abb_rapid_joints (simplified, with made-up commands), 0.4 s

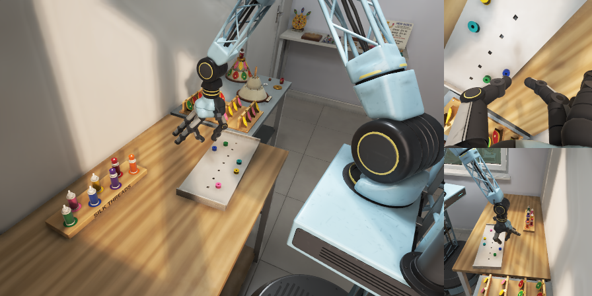R joints 26 39 17 113 -20 30 -48, 651 -123 92, 1 2 -100, 60 80 2, 26, tips 0 -26 176, 30 125 157, 0 23 178, -30 123 159. Torso joints 544. Camera 94 637 713, 44 -69 -58, -81 -58 6
MoveAbsJ [26.2,39.4,17.3,112.9,-19.5,30.3,-48.4], v10, fine, tool0;
g_MoveTo 25.7;
Set_thumb [0.0,-25.5,175.8];
Set_index [30.3,125.0,156.6];
Set_middle [0.0,23.4,177.9];
Set_ring [-30.3,122.7,158.8];
Set_torso [544.4];

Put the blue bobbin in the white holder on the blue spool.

MoveAbsJ [27.7,42.3,15.6,113.6,-21.4,26.7,-49.6], v150, fine, tool0;
g_MoveTo 25.9;
Set_thumb [0.0,-25.9,175.8];
Set_index [30.3,124.1,157.2];
Set_middle [0.0,22.7,177.8];
Set_ring [-30.3,126.0,156.4];
